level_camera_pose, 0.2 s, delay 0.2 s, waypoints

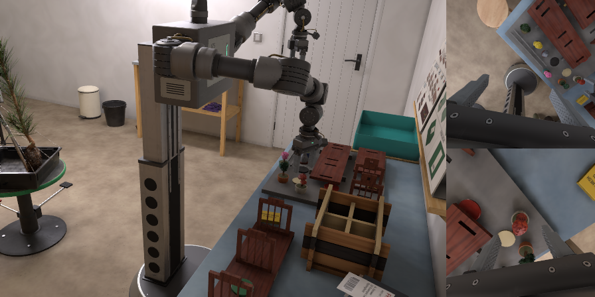R 328 604 1237, 0 100 0, -78 0 -62, 74. L 335 307 1635, 0 100 0, 15 0 -99, 110. Base. Camera 732, 2 40 92, 100 -4 0
R582651559500600500422500438074 L584577659500600500515500401110 B500500500

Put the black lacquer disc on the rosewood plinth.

R582651560500600499422500437074 L584577660500600500515500401110 B500500601
